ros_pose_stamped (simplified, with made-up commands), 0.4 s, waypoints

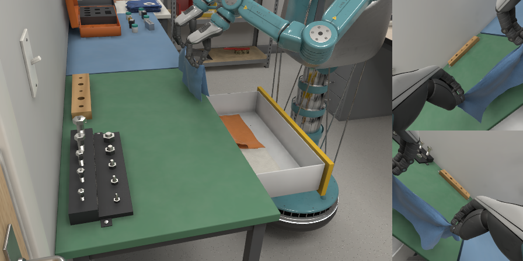R 550 -45 970, -1 0 -100, 100 -1 -1, 0, tips 16 41 123, 22 56 125, 4 54 124. L 551 143 970, 0 0 -100, -100 0 0, 0, tips 16 -42 122, 21 -55 124, 4 -53 124. Base. Camera 873 1246 1430, -24 -81 -53, -96 26 4
right_pose: {position: {x: 0.5499, y: -0.0446, z: 0.9704}, orientation: {x: -0.710, y: -0.704, z: 0.001, w: 0.003}}
right_gripper: {position: 0.0000}
right_thumb: {thumb_x: 0.0157, thumb_y: 0.0415, thumb_z: 0.1231}
right_index: {index_x: 0.0218, index_y: 0.0557, index_z: 0.1249}
right_middle: {middle_x: 0.0044, middle_y: 0.0539, middle_z: 0.1243}
left_pose: {position: {x: 0.5509, y: 0.1433, z: 0.9702}, orientation: {x: 0.707, y: -0.707, z: -0.001, w: 0.002}}
left_gripper: {position: 0.0000}
left_thumb: {thumb_x: 0.0159, thumb_y: -0.0423, thumb_z: 0.1221}
left_index: {index_x: 0.0210, index_y: -0.0551, index_z: 0.1243}
left_middle: {middle_x: 0.0039, middle_y: -0.0534, middle_z: 0.1240}
base: {forward: 0.0000, left: 0.0000, turn_left: 0.000}

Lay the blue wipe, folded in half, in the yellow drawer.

right_pose: {position: {x: 0.4287, y: 0.0507, z: 0.9394}, orientation: {x: -0.710, y: -0.703, z: 0.022, w: 0.020}}
right_thumb: {thumb_x: 0.0164, thumb_y: 0.0504, thumb_z: 0.1199}
right_index: {index_x: 0.0209, index_y: 0.0481, index_z: 0.1219}
right_middle: {middle_x: 0.0045, middle_y: 0.0523, middle_z: 0.1237}
left_pose: {position: {x: 0.4292, y: 0.2392, z: 0.9391}, orientation: {x: 0.707, y: -0.707, z: -0.021, w: 0.023}}
left_thumb: {thumb_x: 0.0168, thumb_y: -0.0479, thumb_z: 0.1206}
left_index: {index_x: 0.0205, index_y: -0.0494, index_z: 0.1222}
left_middle: {middle_x: 0.0040, middle_y: -0.0524, middle_z: 0.1236}
